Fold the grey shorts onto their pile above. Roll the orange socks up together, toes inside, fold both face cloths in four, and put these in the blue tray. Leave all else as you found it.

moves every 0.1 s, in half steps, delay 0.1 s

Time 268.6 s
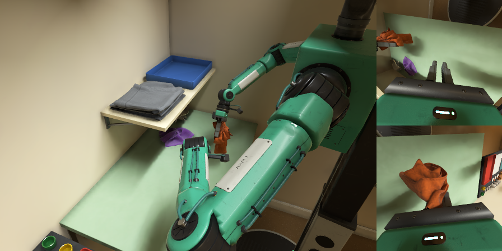C534 R543687509479582447470443423014e627599578 L521668431518587546468550419014e511600315

R525534544505500499500
R524534546506500497500
R524532546508500498500
R525532544508500498500
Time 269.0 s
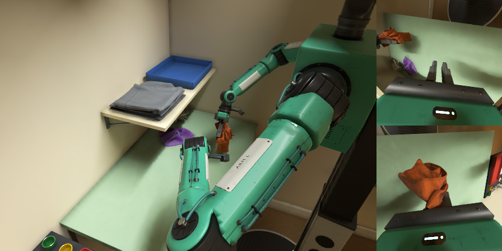C534 R547694518481585451469447421014e631599579 L521668431518587546468550419014e511600315

R525532544506500497500
R525532544505500499500
R525532544507500500500
R528534544508500498500e509500501
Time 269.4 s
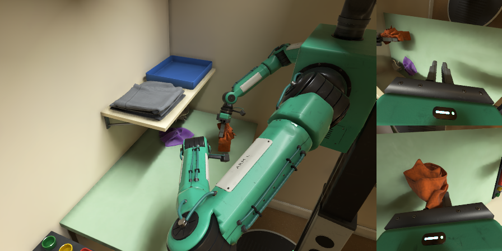C534 R552701527482587455468451419014e635600579 L521668431518587546468550419014e511600315

R527532545509500496500e502498501
R525530544509500496500 L501500498
R526532543512500495500
R528532544512500495500
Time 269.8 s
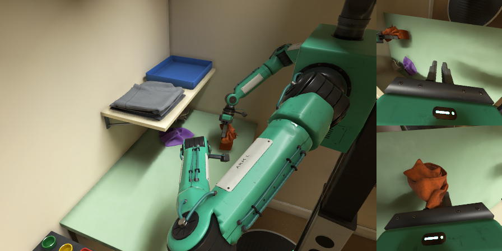C534 R558708537484590460467457416014e637600579 L521668431518587546468550419014e511600315

R528532544511500497500
R528532544511500497500
R529532542512500495500
R528530544510500494500
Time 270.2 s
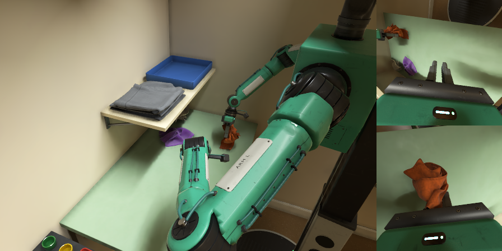C534 R563716547486593467466464413014e639601578 L521668431518587546468550419014e511600315

R528530544509500496500e497504498
R527530541511500497500
R523522532509500496500
R516514521506500497500
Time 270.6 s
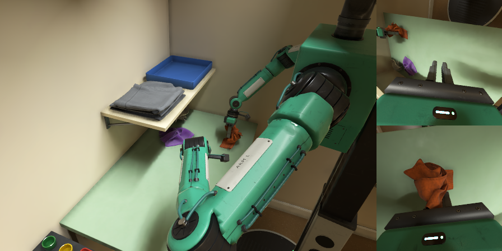C534 R569723556489596474465472411014e639602578 L521668431518587546468550419014e511600315

R508506509
hold
hold
hold
hold
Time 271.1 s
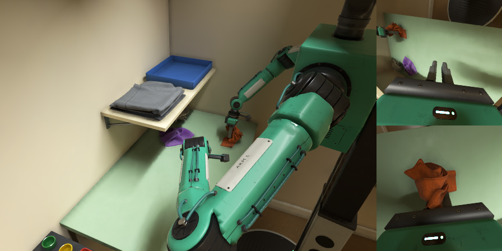C534 R571725559491597476464474410014e639603578 L521668431518587546468550419014e511600315

R503500499506500497500
R503504499515500495500
R503506499521500491500
R502506501527500490500
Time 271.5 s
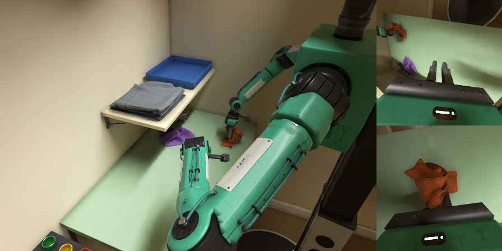C534 R571726559493598483464481409014e638603578 L521668431518587546468550419014e511600315

R501506503530500487500
R502506501530500487500e458504492
R502504501532500488500
R503502502532500488500
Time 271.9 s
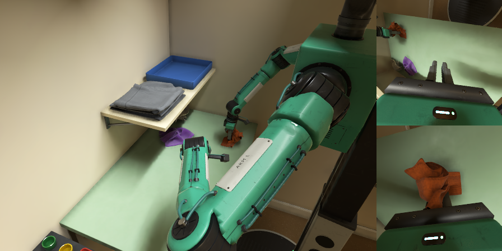C534 R571727559502600504463504407014e631603577 L521668431518587546468550419014e511600315

R504502500530500487500
R503502502530500487500
R503500499530500487500
R503500499530500487500
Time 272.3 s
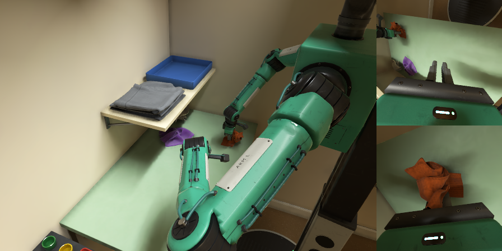C534 R571728560510596526465528411014e624606574 L521668431518587546468550419014e511600315

R502500501530500487500e449520476
R502500501532500488500
R502498501532500488506
R504500500530500487500
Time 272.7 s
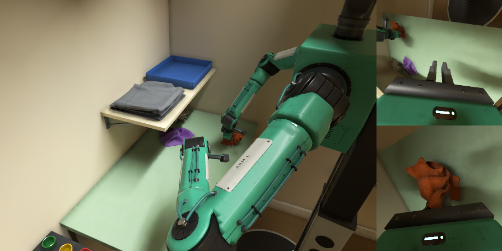C534 R571728560518587547468550420013e614610570 L521668431518587546468550419014e511600315

R504498500530500487500
R502496501530500487500
R502496501530500487500e455526458
R503496499530500487500
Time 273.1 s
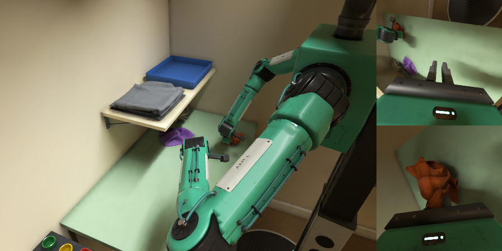C534 R571728560525572564473569433013e606616563 L521668431518587546468550419014e511600315

R503494499530500487500
R503494499529500489500
R503494499523500492500
R502494501516500493500
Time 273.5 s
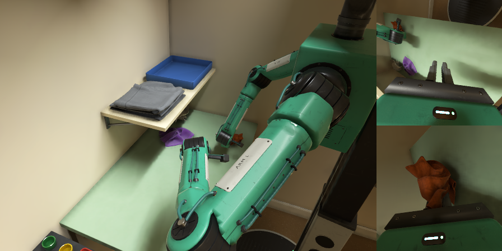C534 R571727560531555578480584449013e599621554 L520668431518587546468550419014e511600315

R502496501509500496500
hold
hold
hold
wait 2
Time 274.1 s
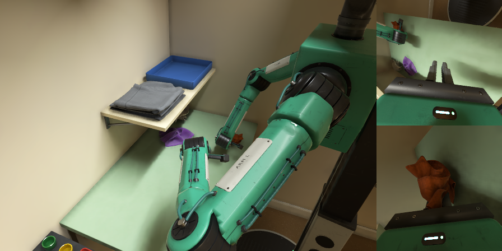C534 R571726560532550581482587454013e597624550 L520668431518587546468550419014e511600315

R503500502
hold
hold
R502498501
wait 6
R502498501500500500522
hold
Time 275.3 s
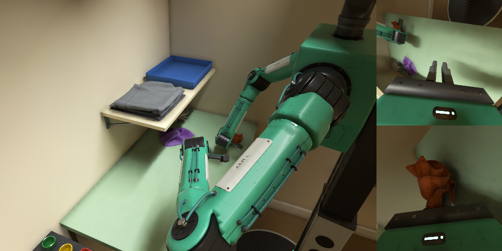C534 R571727561532550581482587454013e597624550 L520668431518587546468550419014e511600315

R503496499
R503494499
hold
R502498504
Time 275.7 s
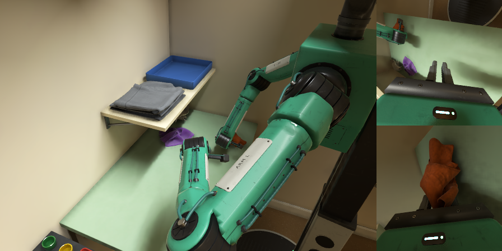C534 R571726560532550581482587454035e597623551 L520668431518587546468550419014e511600315

R509506517
R513514526
R507504508
R497490482e488494497
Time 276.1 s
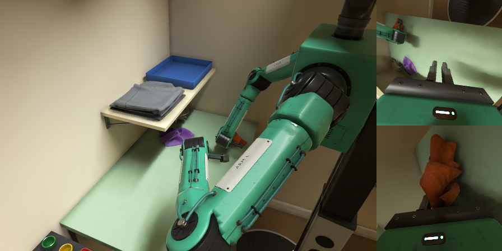C534 R572727563532549581482587454034e598624551 L520668431518587546468550420014e511600315

R489482466
R486476464
R487476462
R489478463
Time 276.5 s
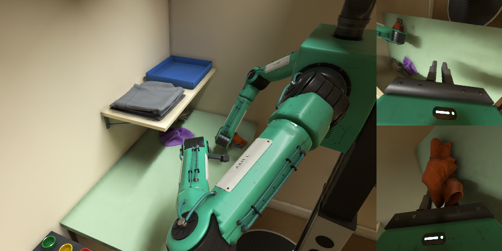C534 R570724558532550581482587454035e596622551 L520668431518587546468550419014e511600315

R489478463
R488476465
R488478465
R488480468e482494492
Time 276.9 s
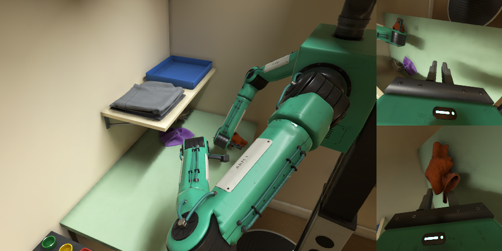C534 R567719550532550581482587454035e594622550 L521668431518587546468550419014e511600315

R492482474
R496488484
R500494493
hold
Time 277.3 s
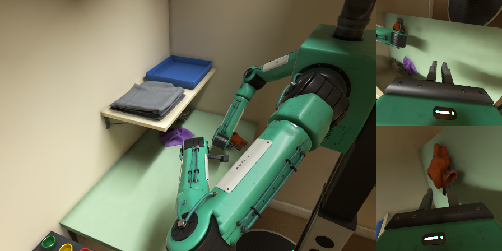C534 R565716545532550581482587454035e591621548 L520668431518587547468550420014e511600315

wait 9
R503498499
hold
hold
hold
R497496489
R492494477
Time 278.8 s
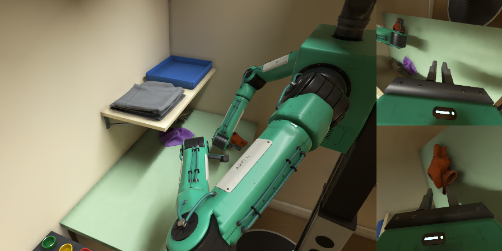C534 R565716544532550581482587454035e591621548 L520668431518587546468550419014e511600315

R489488466496500502500
R488482468494500503500
R492476482485500505500
R497474498480500507500
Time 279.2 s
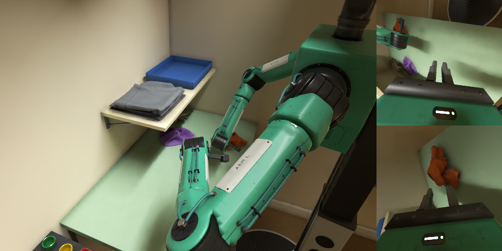C534 R562713538531552579481585452035e589621547 L520668431518587547468550420014e511600315

R498470508479500509500e518460545
R496470511478500510500e520458546
R496470511478500510500
R496470511477500508500
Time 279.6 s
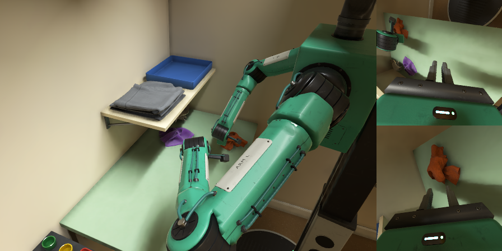C534 R561708539528565570476576439035e593613556 L521668431518587546468550420014e511600315

R495472513477500508500
R496476514478500510500
R497480512478500510500
R499484513479500509500
